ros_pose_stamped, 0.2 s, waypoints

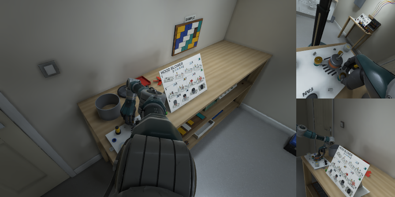R 224 -613 937, -5 6 -100, 22 97 5, 17, tips 18 36 122, 24 67 125, 6 67 125, -10 40 66, -22 40 59. Base. Head -83 43. Camera 58 -81 1629, 9 -73 -68, -99 -12 0
pose: {position: {x: 0.2244, y: -0.6134, z: 0.9369}, orientation: {x: -0.110, y: -0.993, z: -0.027, w: 0.029}}
gripper: {position: 0.0165}
thumb: {thumb_x: 0.0180, thumb_y: 0.0356, thumb_z: 0.1216}
index: {index_x: 0.0238, index_y: 0.0674, index_z: 0.1250}
middle: {middle_x: 0.0060, middle_y: 0.0668, middle_z: 0.1251}
ring: {ring_x: -0.0095, ring_y: 0.0399, ring_z: 0.0660}
little: {little_x: -0.0217, little_y: 0.0396, little_z: 0.0594}
base: {forward: 0.0000, left: 0.0000, turn_left: 0.000}
head: {pan: -1.449, tilt: 0.747}

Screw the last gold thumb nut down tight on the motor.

pose: {position: {x: 0.2227, y: -0.6174, z: 0.9262}, orientation: {x: -0.110, y: -0.993, z: -0.027, w: 0.027}}
gripper: {position: 0.0176}
thumb: {thumb_x: 0.0152, thumb_y: 0.0323, thumb_z: 0.1230}
index: {index_x: 0.0228, index_y: 0.0655, index_z: 0.1250}
middle: {middle_x: 0.0060, middle_y: 0.0644, middle_z: 0.1241}
ring: {ring_x: -0.0095, ring_y: 0.0399, ring_z: 0.0630}
little: {little_x: -0.0207, little_y: 0.0396, little_z: 0.0574}
base: {forward: 0.0002, left: -0.0003, turn_left: 0.001}
head: {pan: -1.448, tilt: 0.747}
